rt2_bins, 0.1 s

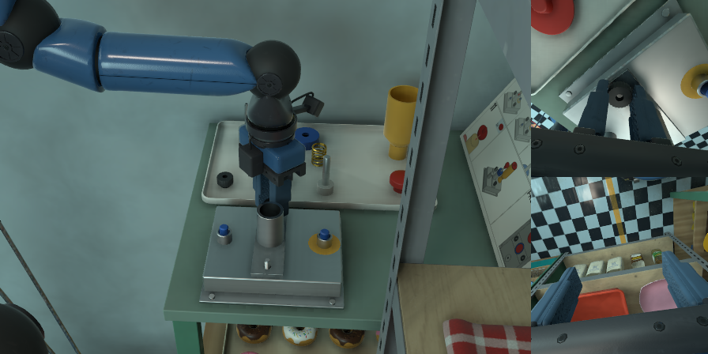R 341 -310 162, 0 0 -100, 0 100 0, 94. L 458 220 59, 0 0 -100, 65 -76 0, 27. Base. Camera 518 -503 682, -7 78 -62, 100 9 -1

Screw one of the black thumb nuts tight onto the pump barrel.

0 128 128 128 128 128 128 0 128 128 128 128 128 128 145 128 128 128
